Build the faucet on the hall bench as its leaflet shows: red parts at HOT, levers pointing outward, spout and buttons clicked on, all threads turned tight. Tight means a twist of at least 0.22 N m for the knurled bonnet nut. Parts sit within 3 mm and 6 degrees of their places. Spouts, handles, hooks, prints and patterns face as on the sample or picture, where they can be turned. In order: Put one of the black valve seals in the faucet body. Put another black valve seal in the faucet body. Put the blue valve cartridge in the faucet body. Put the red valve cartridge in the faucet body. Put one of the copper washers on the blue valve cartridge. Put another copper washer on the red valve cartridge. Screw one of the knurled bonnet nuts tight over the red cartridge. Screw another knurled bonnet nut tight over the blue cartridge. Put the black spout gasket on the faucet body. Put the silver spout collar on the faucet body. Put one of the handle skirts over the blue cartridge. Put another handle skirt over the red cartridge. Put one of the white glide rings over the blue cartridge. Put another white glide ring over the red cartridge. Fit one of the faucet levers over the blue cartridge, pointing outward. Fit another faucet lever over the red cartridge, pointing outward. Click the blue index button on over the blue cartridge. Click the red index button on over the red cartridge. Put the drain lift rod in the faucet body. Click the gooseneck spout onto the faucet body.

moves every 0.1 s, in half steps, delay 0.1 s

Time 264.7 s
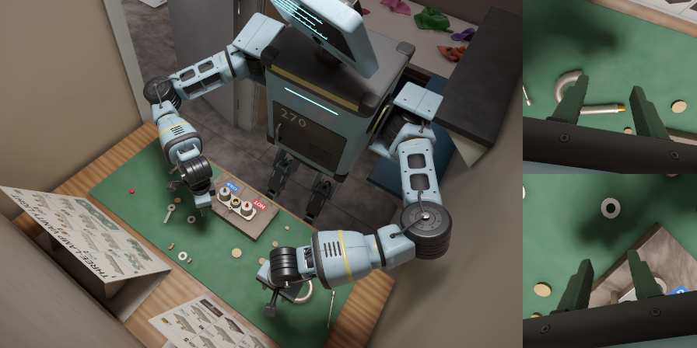C554 R468745381501600500467500594041e437681451 L532734310500600500415500553050e602649321

R463566499
R485554498
R496536500
R498520499
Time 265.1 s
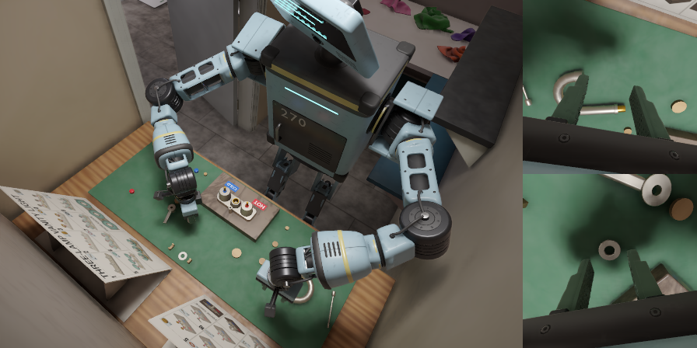C554 R461757381501600500467500595041e438685452 L532734310500600501415500553050e602649321

hold
hold
hold
hold
R500508500
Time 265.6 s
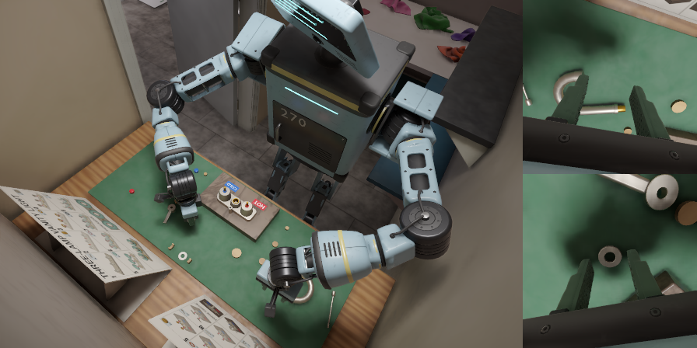C554 R461759380500600500467500595041e438686452 L532734310500600500415500553050e602649321

R500518500
R500520500
R500514500
R502508501
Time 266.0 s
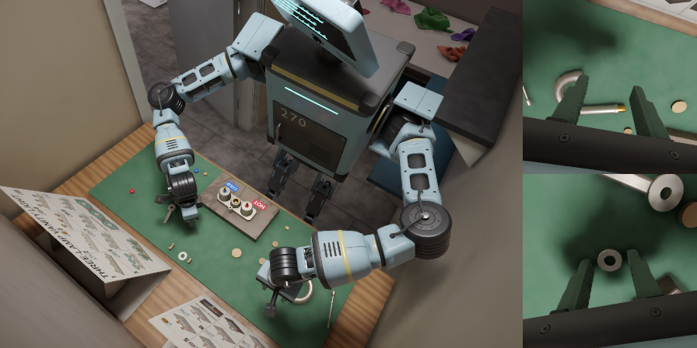C554 R461762380500600500467500595041e439688452 L532734310500600501415500553050e602649321

R502504501
hold
R500502500500502500481
hold
R500502500500500500500
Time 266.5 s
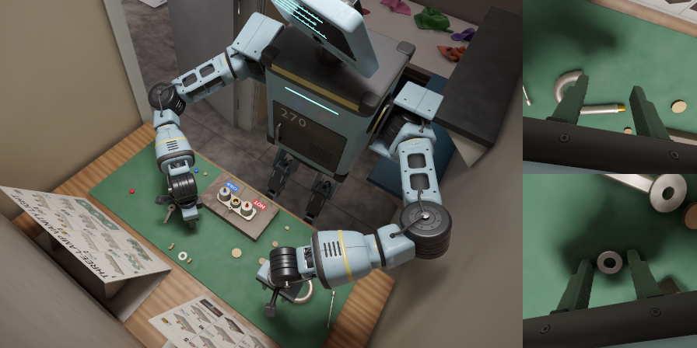C554 R461763381500600500468500595041e439688452 L532734310500600500415500553050e602649321

hold
hold
hold
hold
